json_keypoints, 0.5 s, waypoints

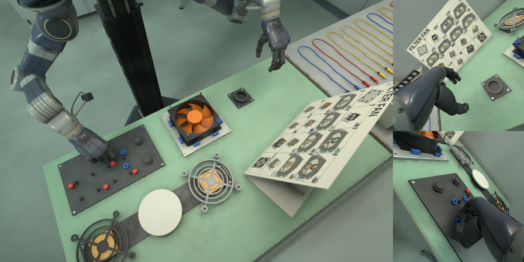R 390 -285 0, 0 0 -100, 91 42 0, 6, tips 18 32 107, 18 61 108, 6 43 67, -10 41 59, -21 40 53. L 423 349 146, 1 0 -100, -100 0 -1, 62, tips 15 -8 124, 23 -85 125, 6 -85 125, -10 -40 66, -22 -39 60. Base. Camera 785 -153 680, -40 24 -88, 51 86 0
{"right": {"points": [390.1, -285.1, 119.7, 378.5, -290.4, -0.3, 401.7, -279.8, -0.3], "thumb": [18.4, 31.6, 106.6], "index": [17.9, 60.9, 107.9], "middle": [6.4, 43.5, 66.5], "ring": [-9.7, 40.7, 58.6], "little": [-21.5, 40.1, 53.2]}, "left": {"points": [422.0, 349.2, 266.3, 382.1, 349.2, 146.0, 463.8, 349.0, 146.6], "thumb": [14.9, -8.3, 124.4], "index": [23.4, -85.1, 125.4], "middle": [5.8, -84.9, 125.5], "ring": [-10.2, -40.5, 66.0], "little": [-21.7, -38.9, 59.8]}, "base": [0.0, 0.0, 0.000]}

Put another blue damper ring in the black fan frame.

{"right": {"points": [394.9, -274.9, 174.8, 386.0, -279.1, 54.7, 404.2, -270.8, 54.8], "thumb": [18.5, 34.8, 105.2], "index": [18.7, 57.0, 106.3], "middle": [6.4, 44.0, 64.3], "ring": [-9.7, 41.3, 57.9], "little": [-21.5, 41.1, 52.2]}, "left": {"points": [421.7, 349.0, 266.5, 382.0, 349.2, 146.1, 463.6, 348.9, 146.9], "thumb": [15.0, -8.3, 124.4], "index": [23.4, -85.0, 125.5], "middle": [5.8, -85.1, 125.5], "ring": [-10.3, -40.4, 65.9], "little": [-21.6, -39.2, 59.2]}}
